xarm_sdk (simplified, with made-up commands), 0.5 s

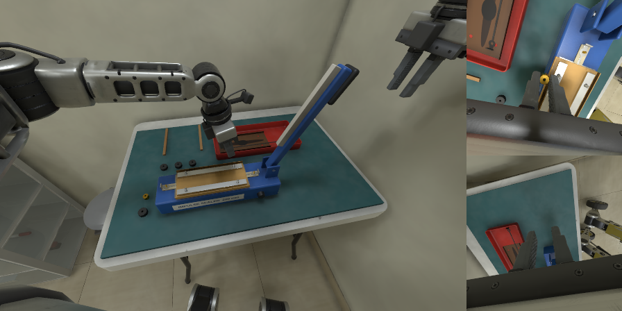R 532 -284 324, 0 0 -100, -94 -34 0, 24. L 471 80 137, 10 -18 -98, -89 -46 0, 14. Base. Head 9 47. Camera 119 13 497, 67 11 -73, 16 -99 0
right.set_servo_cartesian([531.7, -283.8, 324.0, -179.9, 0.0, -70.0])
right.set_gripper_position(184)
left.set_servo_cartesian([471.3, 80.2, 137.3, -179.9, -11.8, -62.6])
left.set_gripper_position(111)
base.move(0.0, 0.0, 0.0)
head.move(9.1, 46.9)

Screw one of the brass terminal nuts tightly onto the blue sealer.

right.set_servo_cartesian([531.6, -283.9, 323.7, -179.9, 0.0, -70.0])
left.set_servo_cartesian([440.3, 6.9, 140.1, -179.8, -12.0, -70.0])
left.set_gripper_position(3)
base.move(0.0, 0.1, 0.0)
head.move(9.0, 46.8)
